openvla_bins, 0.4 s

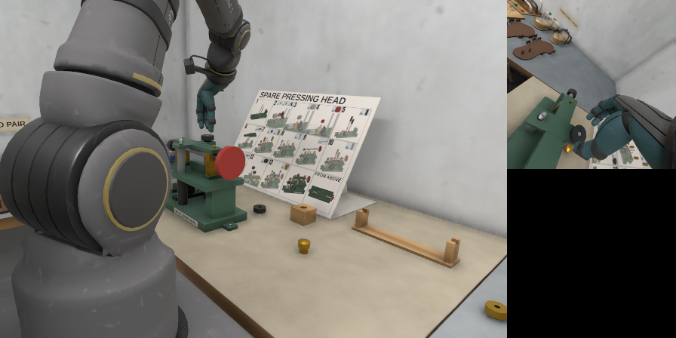R -105 -99 771, -3 97 26, -42 -24 88, 39, tips 12 14 104, 18 66 105, 4 65 105. Base. Camera 1117, 3 -97 -25

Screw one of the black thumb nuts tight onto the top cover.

128 140 131 128 127 128 123 128 128 128 128 128 128 128 128 128 128 128 128
